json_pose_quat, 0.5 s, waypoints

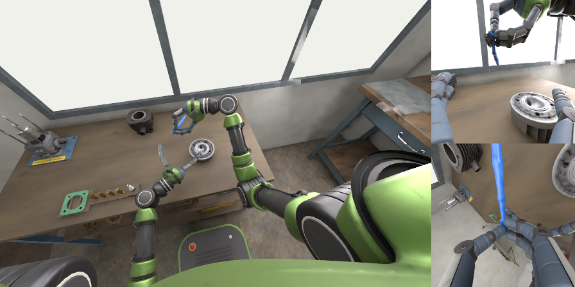R 547 53 219, -7 75 -66, -48 -60 -64, 0, tips 0 -5 142, 12 10 146, -12 10 146. L 500 61 123, 93 -35 15, -33 -93 -14, 126, tips 0 90 136, 12 -88 138, -12 -88 137. Base. Camera 103 -16 709, 56 -12 -82, -22 -98 0
{"right": {"position": [0.547, 0.053, 0.219], "rotation": [0.392, -0.885, 0.211, 0.134], "gripper": 0.000, "thumb": [0.000, -0.005, 0.142], "index": [0.012, 0.010, 0.146], "middle": [-0.012, 0.010, 0.146]}, "left": {"position": [0.500, 0.061, 0.123], "rotation": [0.083, 0.633, -0.161, 0.753], "gripper": 0.126, "thumb": [0.000, 0.090, 0.136], "index": [0.012, -0.088, 0.138], "middle": [-0.012, -0.088, 0.137]}, "base": [0.000, 0.000, 0.000]}

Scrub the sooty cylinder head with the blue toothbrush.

{"right": {"position": [0.561, -0.022, 0.139], "rotation": [0.112, -0.962, 0.250, -0.014], "thumb": [0.000, 0.017, 0.128], "index": [0.012, -0.010, 0.136], "middle": [-0.012, -0.009, 0.136]}, "left": {"position": [0.455, 0.006, 0.047], "rotation": [0.166, 0.738, -0.197, 0.623], "index": [0.012, -0.088, 0.137], "middle": [-0.012, -0.087, 0.138]}, "base": [0.001, 0.000, 0.000]}
